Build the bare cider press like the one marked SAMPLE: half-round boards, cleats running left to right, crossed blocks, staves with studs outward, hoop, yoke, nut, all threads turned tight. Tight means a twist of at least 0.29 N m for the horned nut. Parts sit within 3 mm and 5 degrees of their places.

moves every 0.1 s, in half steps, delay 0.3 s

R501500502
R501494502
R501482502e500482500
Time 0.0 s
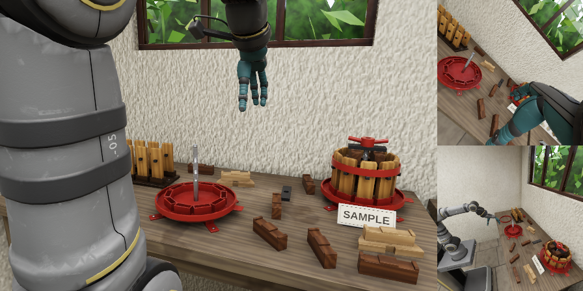C515 R515517389500600500541500591081t513490603i518589604m503590605e474487295

R503464500e500464500
R503446500e500450500
R503438500e501448502
R501440502e501448502
R501444502e500448500
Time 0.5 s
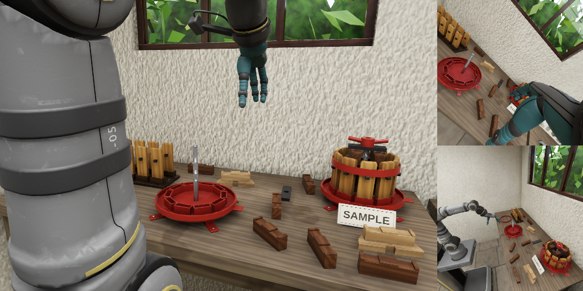C515 R515514389500600500541500591081t513490603i518589604m503590605e474484295

R500448500e500448500
R500450500e499448498
R503458500e499448498
R503474500e499460498
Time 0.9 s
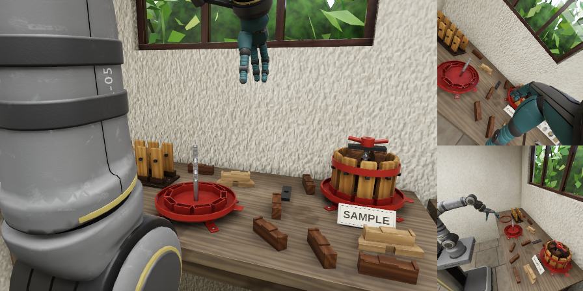C515 R515504389500600500541500591081t513490603i518589604m503590605e475475295

hold
hold
R501500502
hold
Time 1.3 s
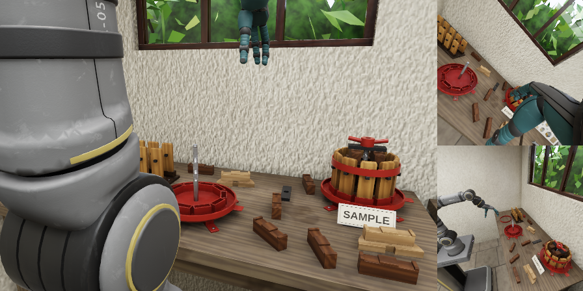C515 R515497389500600500541500591081t513490603i518589604m503590605e474466295

hold
hold
hold
Ri501500500m501500500
Ri502500500
Rm502500500
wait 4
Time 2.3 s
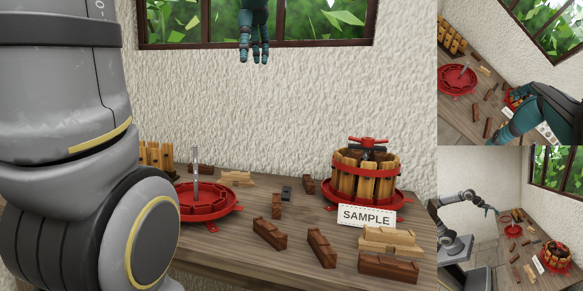C515 R515496389500600500541500591081t513490603i520589604m505590605e474466295

R519500489499500498500
R540500476496498498500t500502501i500495501m500497500
R571498454495498497500t500508501i500489501m500492500
R595498439495498494500t500512501i500486501m500488500
R613498423495498491500t500512501i500488500m500488500
R624500414495498488500i500489500m500488500
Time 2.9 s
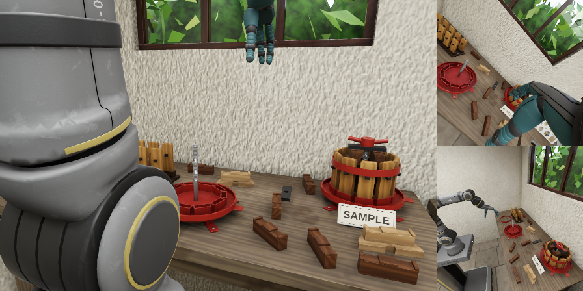C515 R519496386501600499540501592081t513490604i520586605m505588605e474466294

R627500408495496488500t500506499i500496500m500488500
R629500407495496488500t500503498i500496500m500495500
R629500407495496488500t500506499i500497500m500495500
R630500409495498488500t500503500i500496500m500497500
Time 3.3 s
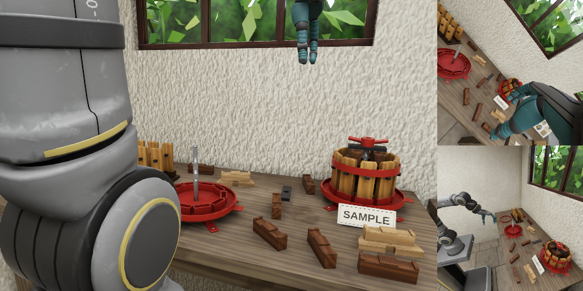C515 R535496375505600497539501592058t513503606i520572605m505575605e475466294

R629502407495498488500t501521497i499487498m500487497
R627500408497498487500t500503500i500499500m500499500
R618500414498498489500t501516498i500494499m500494499
R608500423496498490500t499493501i501506501m500506502
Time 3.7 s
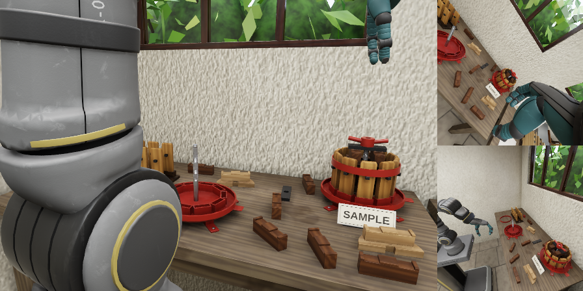C515 R561496357513599494537501593046t513509605i520567606m505567605e480466298

R585502439
R561502458499498496500m500505501
R533500477t500496500
R515500490
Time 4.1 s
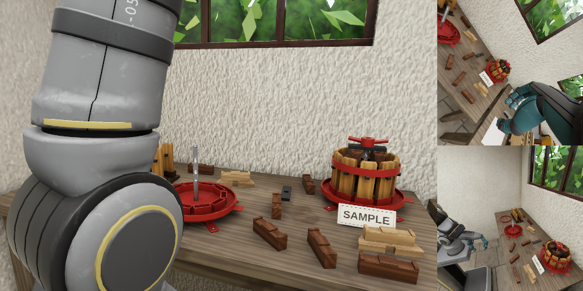C515 R579496343518598493536500593030t513520604i520562605m505562605e489467307

hold
hold
hold
hold
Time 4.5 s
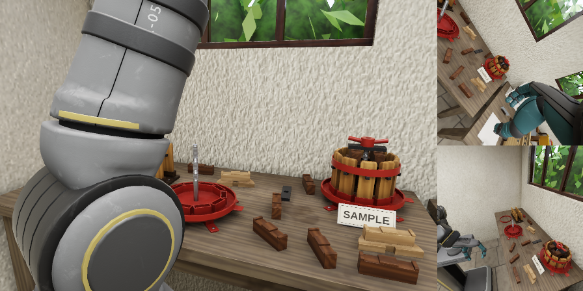C515 R587497337520598493535500594043t512512605i520567606m505567606e496469310

hold
R500498503
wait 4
B505503501
B514508502
B525514502
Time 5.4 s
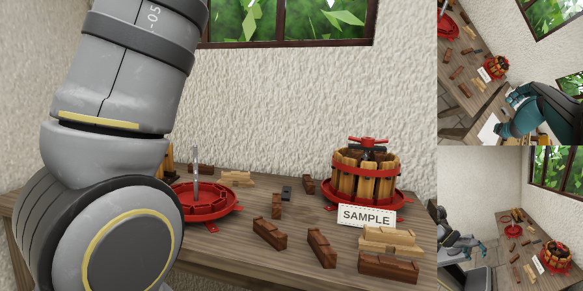C515 R587496338520598493535500594043t513512604i520567606m505567606e496469310

B535519503
B544524505
B551528506
B556531506
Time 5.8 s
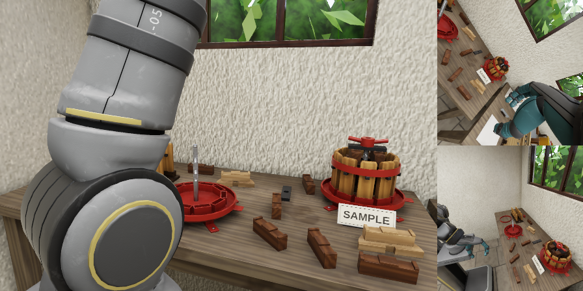C515 R586496343520598493535500594043t513512604i520567606m505567606e495469316

B559533506
B561534507
B561534507
B560532506
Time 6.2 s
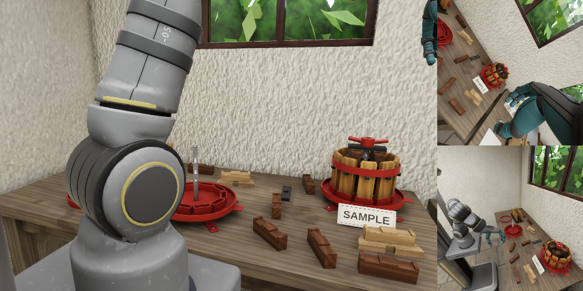C515 R583496368520598493533500594043t513512604i520567606m505567606e493469339

B556530506
B550527505
B542523505
B533518503
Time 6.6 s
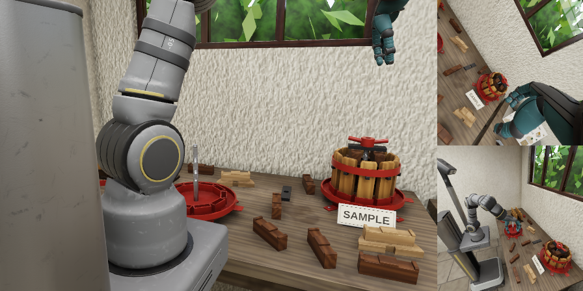C515 R579496399520598493532500595043t513512604i520567606m505567606e489469368

B523513503
B513507501
hold
hold
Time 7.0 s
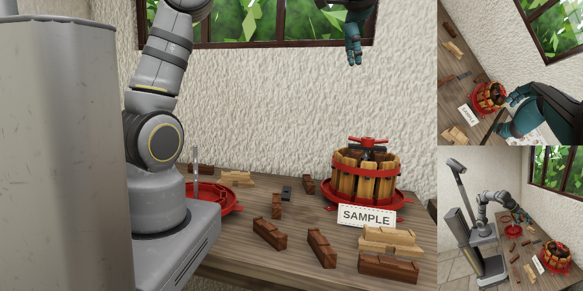C515 R576496421520598493530500595043t513512604i520567606m505567606e486469388

hold
hold
hold
R501500502
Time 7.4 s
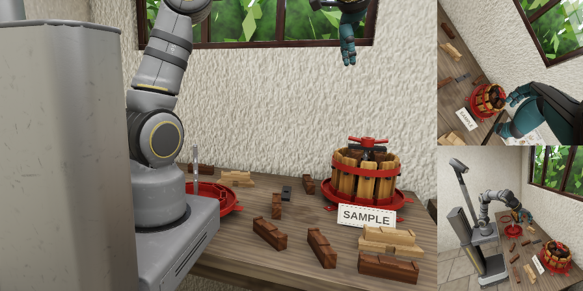C515 R576496424520598494530500595043t513512604i520567606m505567606e486469392

hold
hold
R507520499
R513544497499500498500
R524580495499498496500
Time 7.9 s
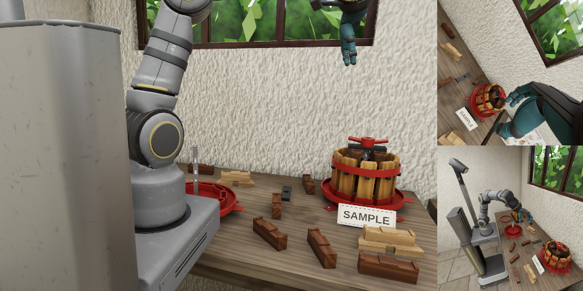C515 R576496424520598494530500595043t513512604i520567606m505567606e486469392

R533606492498498494500
R541630489498498491500
R545644488496498490500
R545650488496498490500
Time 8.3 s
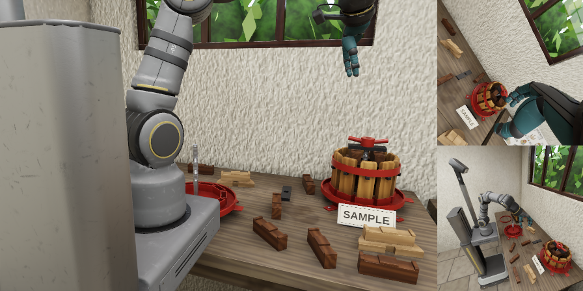C515 R578505423522597494530500596043t513512604i520567606m505567606e486469392

R545652488496496490500
R544652486496496490500
R544652486498496489500
R544652486498498489500
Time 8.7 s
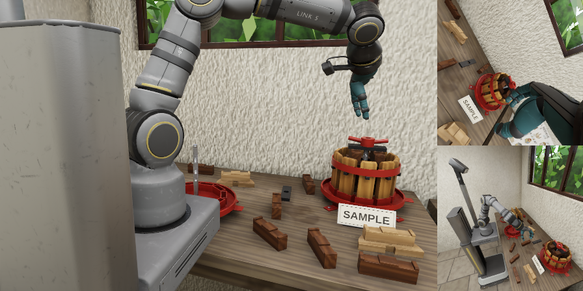C515 R586530421527596492528500596043t513512604i520567606m505567606e491471395

R545652488498498489500e574558518
R545652488495498488500
R543650489495496488500
R538640489496496490500
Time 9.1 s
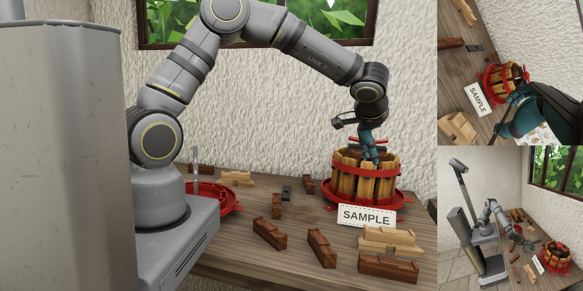C515 R594556419533594491526500596043t513512604i520567606m505567606e502478398

R532626491499496490500
R522600494
R514572498
R506538500
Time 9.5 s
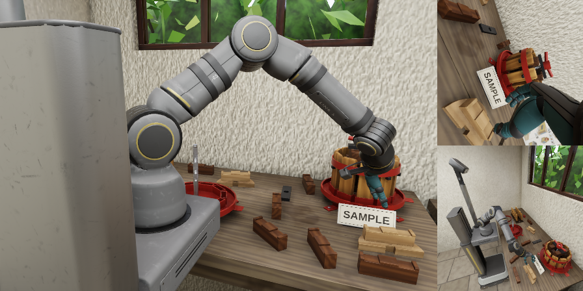C515 R601582416539592490524501597043t513512604i520567606m505567606e515490400

hold
R498502501
hold
hold
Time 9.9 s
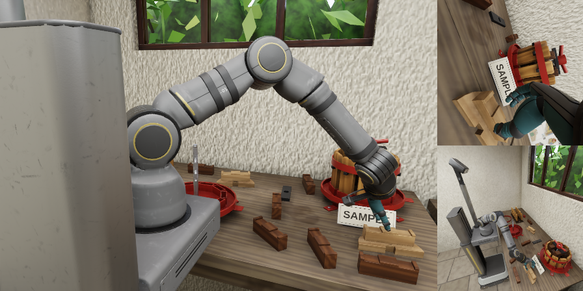C515 R604594415541591490524500597043t513512604i520567606m505567606e522499398

R500514503
R498530501499502498500t500504500i500497500m500496500
R498544501t500506500i500495500m500494500
R498544501i500495500
R498530501t500505500i500494500m500494500
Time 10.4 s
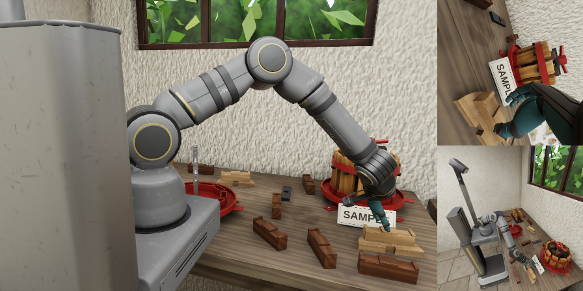C515 R604594415541591490524500597043t513512604i520567606m505567606e522500398

Rt500504500i500494500m500494500
Rt500504500i500494500m500494500
R500500500t500504500i500494500m500494500
Rt500500499i500498500m500498500
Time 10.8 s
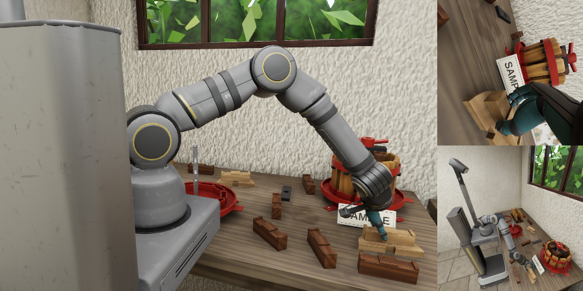C515 R603602416541591489524500597032t513517605i520561606m505561606e524504398

Rt501512497i499494498m500494497
Rt502524493i498489496m499490495
Rt503532488i498485495m499486493
Ri498486495
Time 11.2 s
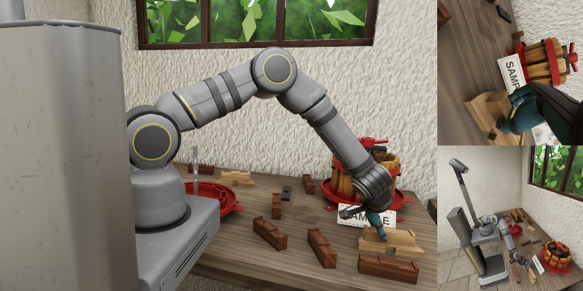C515 R603602416541590490524500597026t513518605i520556606m505556606e525504398

R498496501i498485495m500485494
R495480504500500503500
R489462509497500505500
R468444525493502514500
R443440544488504523500
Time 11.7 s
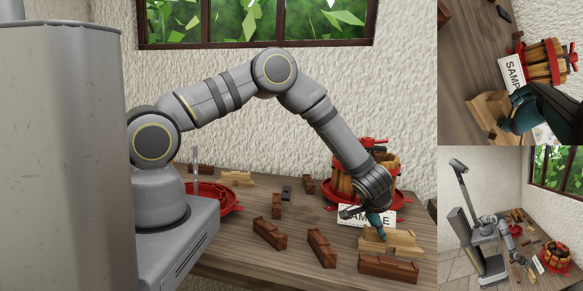C515 R603602416541591489524500597022t513521604i520555605m506556605e525504398

R409438566484508530500e427436563
R385440578479510531500
R367444588478510527500
R360452589480512520500
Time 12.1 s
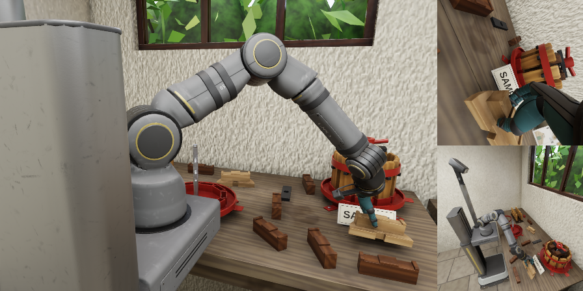C515 R597594420533593485525507597022t513521604i520555605m507556606e520497401

R357458589484512512500
R355464589485512505500
R352468589489512499500e373462531
R352470589490512495500
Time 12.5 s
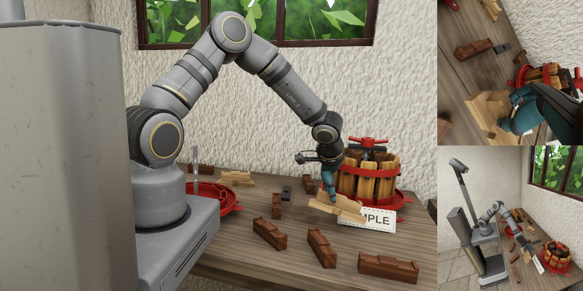C515 R574585434517594472529522593022t513521604i520555605m507556606e503486412

R351474587492512494500
R351476587495510491500
R349480586496510490500e344516519
R346484585498508486500
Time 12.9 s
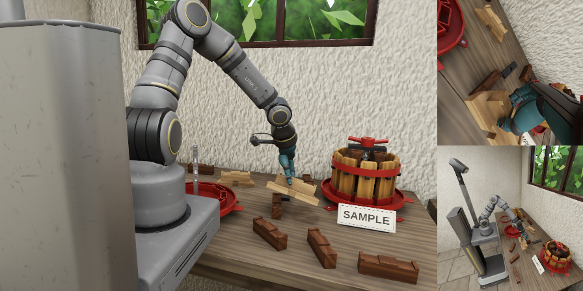C515 R549579449516592465536528589022t513521604i520555605m507556606e482479417

R345488584500506484500
R344494582503504482500
R343504578509498479500t504530488m498484492
R345516568513494478500e356584458
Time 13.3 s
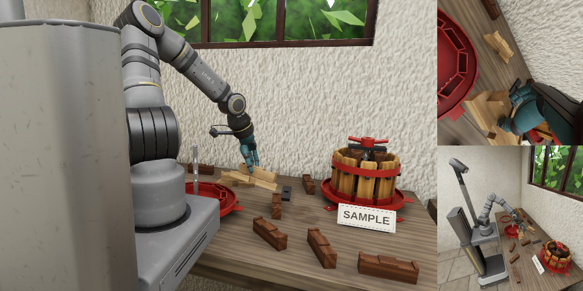C515 R526576462519590462542527586022t513521604i520555605m507556606e456480421

R359530545523484480500
R381540521529478485500
R418542494528478492500
R450536479520484496500
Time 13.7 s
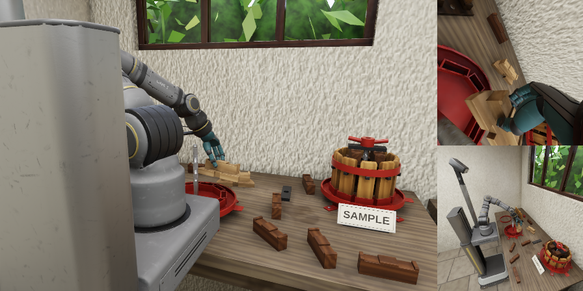C515 R496577477532589467545517588022t513521604i520555605m506555605e429492417

R479524479
hold
hold
hold
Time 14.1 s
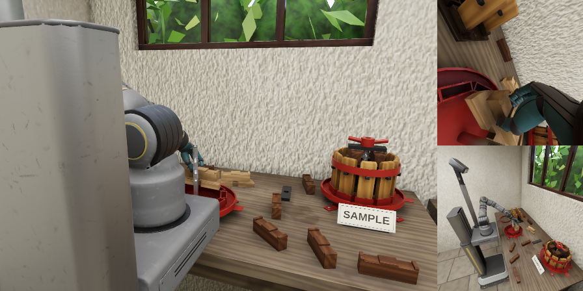C515 R482584477540590485535500594022t514521604i520555605m506555605e419496407

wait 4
Rt502530488m498485494
hold
hold
R500504494499498498500
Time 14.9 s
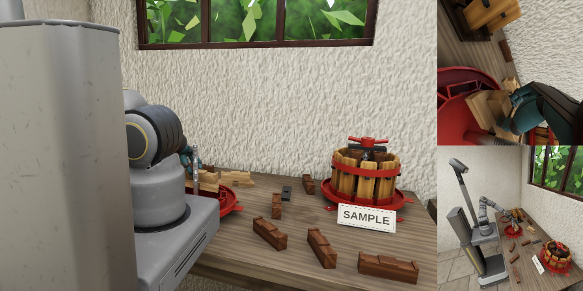C515 R482585476540591485534500594022t514521604i520555605m506555605e419495407

R499508490496496495500
R499512490
R499516493495498497500
R500526497t501530488
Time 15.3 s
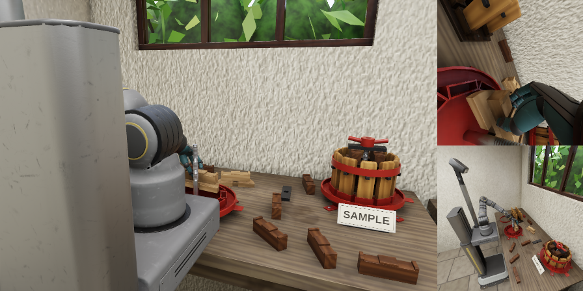C515 R482585476540590485534500594022t514521604i519556605m504555606e419495406

R502536499
R502538499
R502534499
R502522499
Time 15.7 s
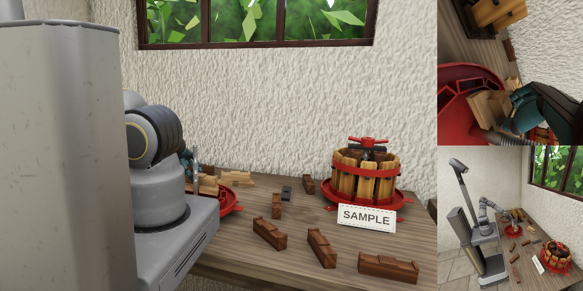C515 R481588474542589484533502594022t514521604i519556605m504555606e417497407

hold
hold
hold
R501494502
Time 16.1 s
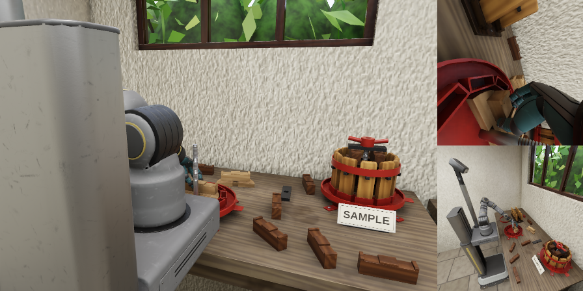C515 R481594474542589483533502594022t513521604i519556605m504555606e418500410

R501490502
R501490502t501530488m501485493
R503492500
R503496500
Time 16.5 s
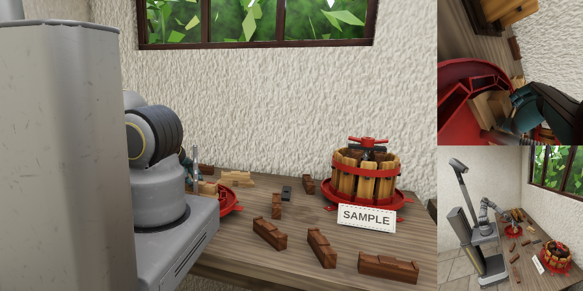C515 R481594474542589483533502594022t513521604i519556605m504555606e418500410

hold
hold
R503498500502500499500
R501498502502502499500
